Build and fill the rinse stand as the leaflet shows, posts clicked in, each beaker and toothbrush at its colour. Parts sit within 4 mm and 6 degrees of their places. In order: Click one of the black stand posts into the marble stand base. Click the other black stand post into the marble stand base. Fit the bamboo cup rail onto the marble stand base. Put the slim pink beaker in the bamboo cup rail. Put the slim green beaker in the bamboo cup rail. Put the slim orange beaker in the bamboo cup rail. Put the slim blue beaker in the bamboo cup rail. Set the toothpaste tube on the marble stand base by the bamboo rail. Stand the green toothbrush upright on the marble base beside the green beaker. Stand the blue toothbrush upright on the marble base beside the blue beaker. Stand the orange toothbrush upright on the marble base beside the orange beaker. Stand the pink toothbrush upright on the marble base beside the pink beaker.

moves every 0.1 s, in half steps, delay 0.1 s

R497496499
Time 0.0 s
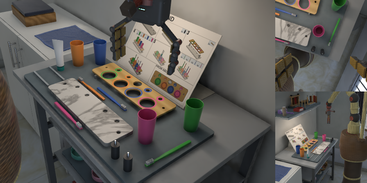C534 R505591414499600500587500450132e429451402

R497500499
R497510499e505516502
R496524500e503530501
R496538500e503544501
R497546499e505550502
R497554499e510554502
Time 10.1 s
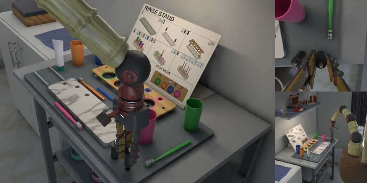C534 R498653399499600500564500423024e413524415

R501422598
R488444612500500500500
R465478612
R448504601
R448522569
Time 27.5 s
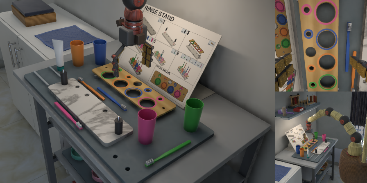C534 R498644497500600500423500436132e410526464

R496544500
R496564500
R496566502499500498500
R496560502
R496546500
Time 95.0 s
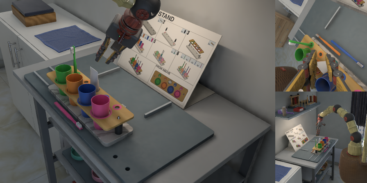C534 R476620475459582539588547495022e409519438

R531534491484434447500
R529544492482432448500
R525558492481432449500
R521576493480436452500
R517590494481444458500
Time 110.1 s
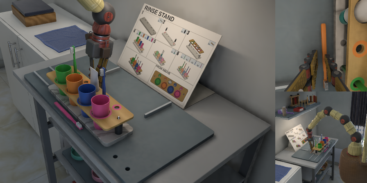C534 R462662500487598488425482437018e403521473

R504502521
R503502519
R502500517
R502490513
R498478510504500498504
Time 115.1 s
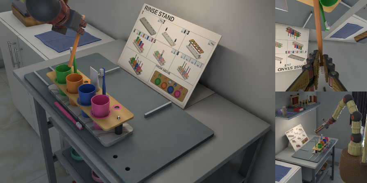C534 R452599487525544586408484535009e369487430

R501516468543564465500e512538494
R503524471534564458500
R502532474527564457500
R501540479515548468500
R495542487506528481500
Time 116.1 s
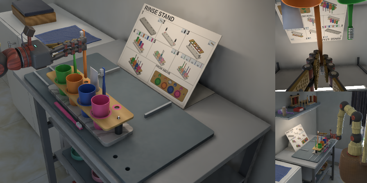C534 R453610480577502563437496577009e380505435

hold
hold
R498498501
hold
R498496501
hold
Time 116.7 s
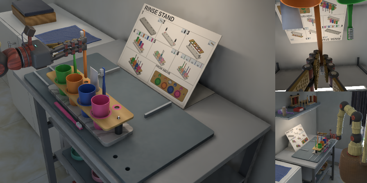C534 R454610480577503563437496577009e380505435

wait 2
R497510499
R496522500500498500500
R496528500501498502500
R497524499
R497530499
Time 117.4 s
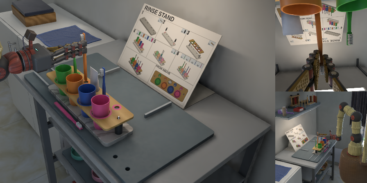C534 R454614480577503564436496577009e383509435

R496538500
R497550499
R496552497
R496544497
R495530498
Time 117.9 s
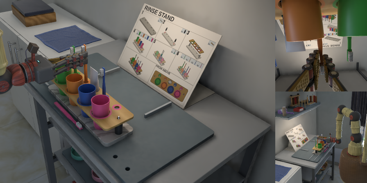C534 R454625480577503564436495577009e391519435

R493518499
R492512497
R494510496
R496508497
hold
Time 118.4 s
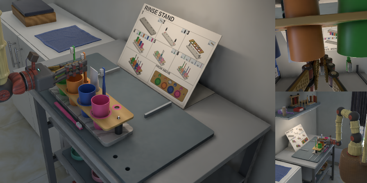C534 R453631480577503564436495577009e395525435

R497502499
hold
hold
R497496499500500500500
hold
hold
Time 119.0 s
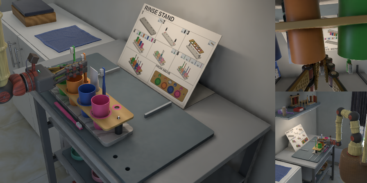C534 R453631480577502564436495577009e395525435

hold
R497496499500500500513
hold
hold
hold
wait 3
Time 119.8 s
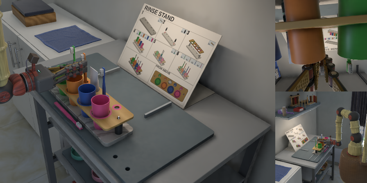C534 R453631480577502564436495577012e395525435

hold
hold
hold
hold
hold
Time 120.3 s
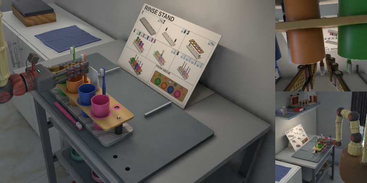C534 R453631480577502564436495577022e395525435

hold
hold
hold
R495496498498500501500
hold
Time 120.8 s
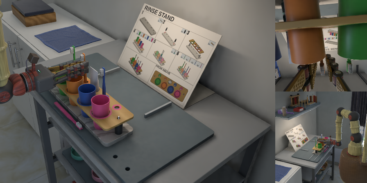C534 R453631480577502564436495577022e395525435

hold
hold
R485484488
R469474475498498496496
R461470468484484490500
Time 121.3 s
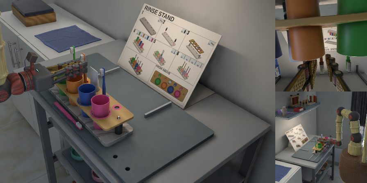C534 R451630478577503564436496577022e394524434

R464476469468466481500
R476484470454452472500
R483494475449446466500
R485500480446442460500
R485500483449442457500
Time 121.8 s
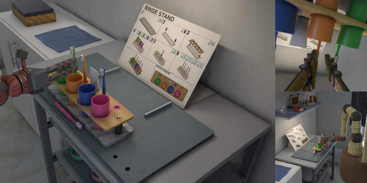C534 R444626471554513583418532548018e387515419

R485500483451442453500
R486502482455442451500
R488502481457440450500
R488502481460440449500
R489502483462440448500
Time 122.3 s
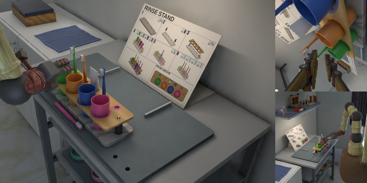C534 R441627467518533593432572487018e385510415

R489504483466440448500
R489502483468440447500
R489502483471438448500
R492502484471438448500
R492504484473436447500
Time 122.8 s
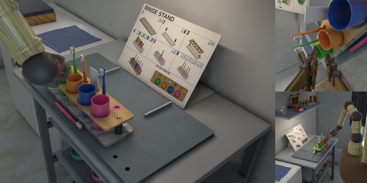C534 R439629463491556582489582443018e383507418

R490506485475436448500
R489506483476434449500
R491506482479434450500
R492506484479434450500
R492506484479432450500
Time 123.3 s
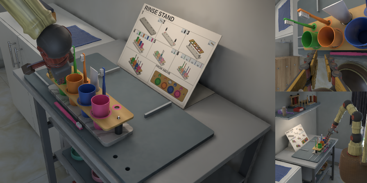C534 R438631459481577561557559443018e379503424

R492506484480432452500
R492508484479430455500
R493512486479430455500
R494512485479430455500
R494512485480430456500
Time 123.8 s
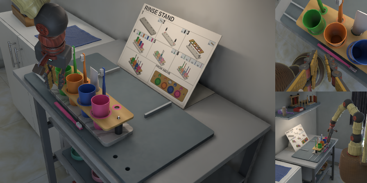C534 R437634455487593536597519485018e370498431

R494514485479428459500
R494518488477428460500
R495522489477430460500
R495524491479434464500
R496526493482450473500
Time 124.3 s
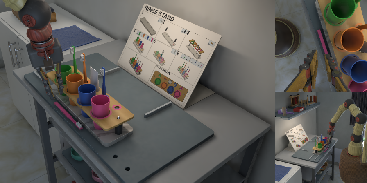C534 R436640452508599514585486550018e358497435

R498524496489468483500
R499516498495486494500
hold
R497496499500500500500
hold
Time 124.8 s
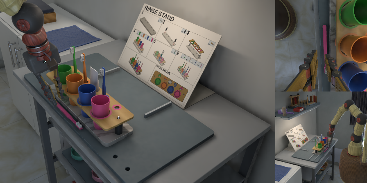C534 R436644451513599511576483563018e358498436

hold
hold
R505516504
R511538508
R512556510
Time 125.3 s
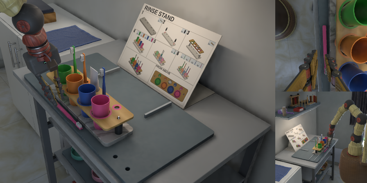C534 R437646452513599511576483563018e358498436

R511556508
R507550505501500497500
R502544504
R501530502
R501518502
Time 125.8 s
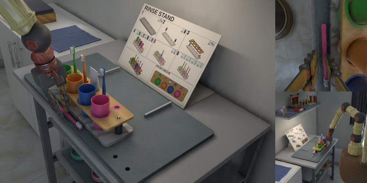C534 R439661454513599511576483563018e369507438

R501506502
hold
hold
hold
R492500497
R487502497
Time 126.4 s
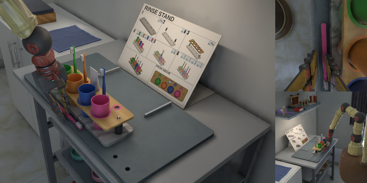C534 R440662454514598511576482563018e370508438

R483502498
R483500498
R487488496
R495478494498500501504
R511472483498500501500
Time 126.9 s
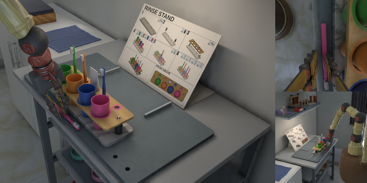C534 R437661453514598511576482563018e367506438

R524478472497500504500
R533484463496500506500
R534486462495500507500
R532488466494500505500
R523490475496500505500
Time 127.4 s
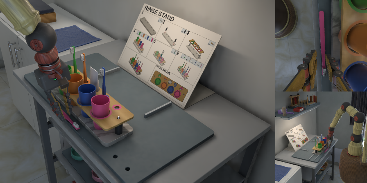C534 R443657447510599509576487563022e371506436

R511492486
hold
hold
hold
hold
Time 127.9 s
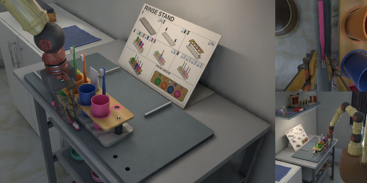C534 R447656444508599507576490564022e374507435

R501516502496498502500
R502534504496498505500
R500538504
R502524504498500501500
R496508502
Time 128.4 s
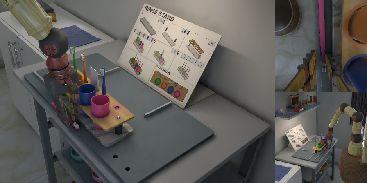C534 R448662444505600505576493565022e379511436

hold
hold
R497498499500500500486
R499498498
hold
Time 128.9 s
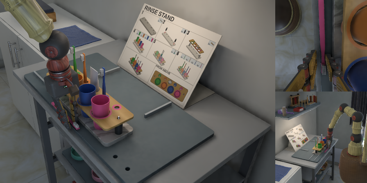C534 R447663445506600504576493565022e379511436

hold
hold
hold
hold
hold
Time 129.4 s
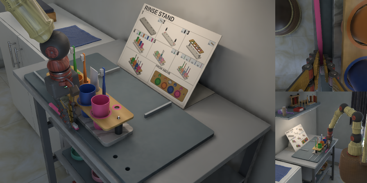C534 R447663444506600504576493565009e379511436

R497472499
R495442498
R494402496
R491382496500502500500
R498368496504510503500
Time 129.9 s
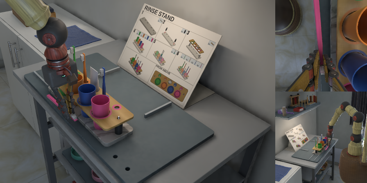C534 R447647444506600504576493564009e370502435

R505370497506524508500
R514388497513548516500
R520412499517570525500
R520436499522582529500
R521450501522584529500
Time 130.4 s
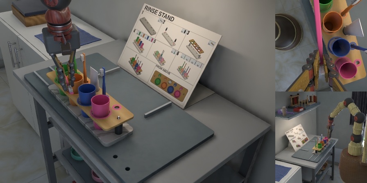C534 R449623444498599512595498532009e365494433

R520460499520584530500
R520466499519582533500
R521472501520580535500
R523478502522580534500
R522480500523580536500
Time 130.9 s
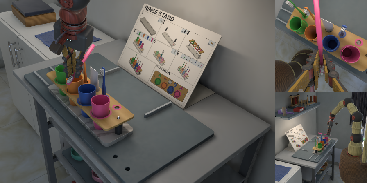C534 R456615444487592537586529458009e375496427

R522482500522578538500
R521484501523576540500
R523486502525576539500
R522488500526576541500
R522488500526574543500
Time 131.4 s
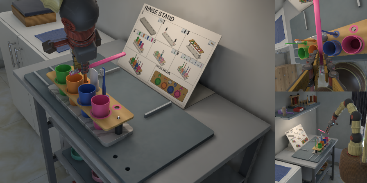C534 R463611445491578562528562427009e382500419

R524488499529572544500
R525488501532570544500
R525490501534568545500
R525490501537568546500
R524492499539566545500
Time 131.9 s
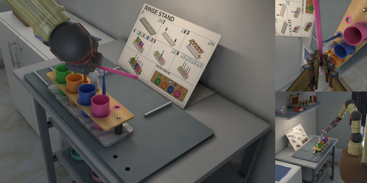C534 R470610445508557581459576450009e386504412

R524490499542564546500
R524490499545562544500
R524490499548562545500
R524492499551560543500
R524492499553556542500
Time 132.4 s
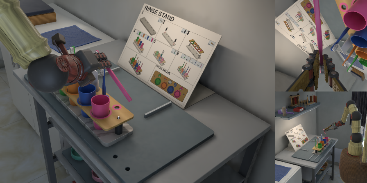C534 R476608445533535587421561506009e386506409

R524492499559554540500
R524492499560552539500
R520496499563550535500
R517496498560546530500
R508508498546534519500
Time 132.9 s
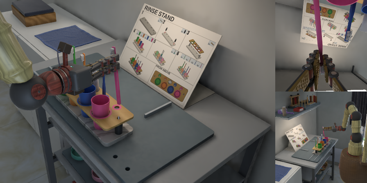C534 R483607444564510576423514563009e388509409

R502514499527520509500
R500512500513508503500
hold
R497498499500500500500
R496496500
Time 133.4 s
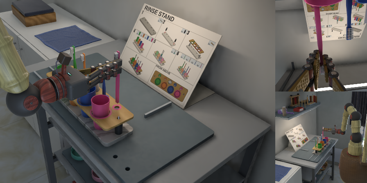C534 R484610444573502568432496573009e391514410

hold
hold
R497508499500504500500
R497520499500506500500
R496526500
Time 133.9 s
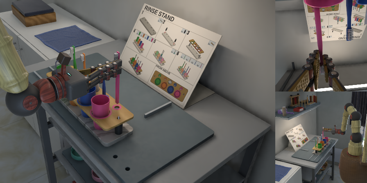C534 R484611444574502567433496574009e391514410

R497524499500502500500
R497532499
R496540497
R496548497
R496550497
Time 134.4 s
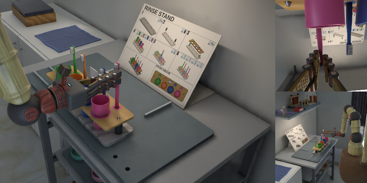C534 R484620444575502566434496575009e395520409

R496542500
R495530498
R495516498
R494510496
R495508498
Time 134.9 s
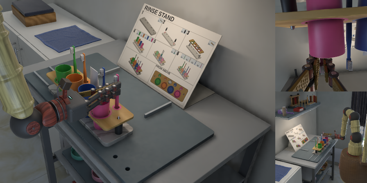C534 R484630444575502566434496575009e400528408

R496508497
R497504499
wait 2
R497498499500500500513
Re491504505
hold
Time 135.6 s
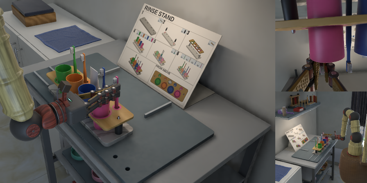C534 R483631444575502566434496575009e401530407

hold
hold
hold
hold
hold
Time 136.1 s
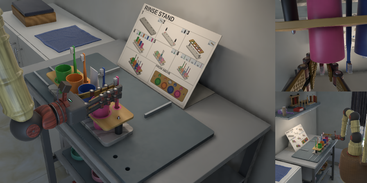C534 R483631444575502566434496575022e400530407

R486486489
R474472480
R465446471
R462422470500500500540
R465404471500500500540
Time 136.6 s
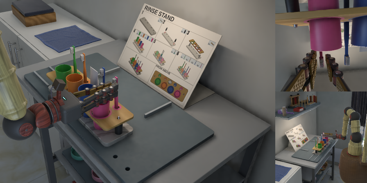C534 R480627440575502566434496575022e396526405

R467398474500500500540
R472398476500500500540
R473408478500498500540
R479432481500498500534
R484460486
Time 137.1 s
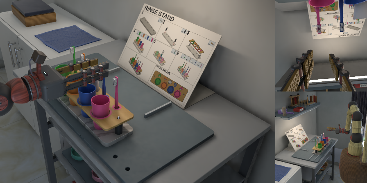C534 R471602433575503566434496575049e377504406

R492482493
hold
hold
R496496500
hold
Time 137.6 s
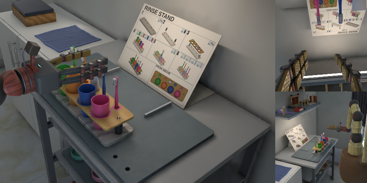C534 R471599432575503566434496575070e376503406

hold
hold
hold
hold
hold
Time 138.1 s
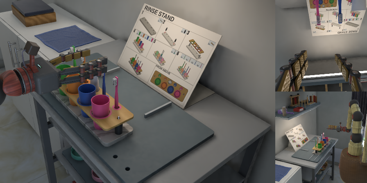C534 R470599432575503566434496575070e376503406

hold
hold
hold
hold
hold
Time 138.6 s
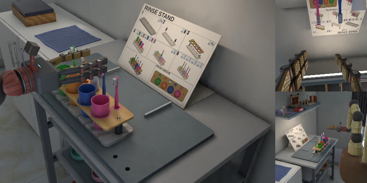C534 R470599432575503566434496575070e376503406

done
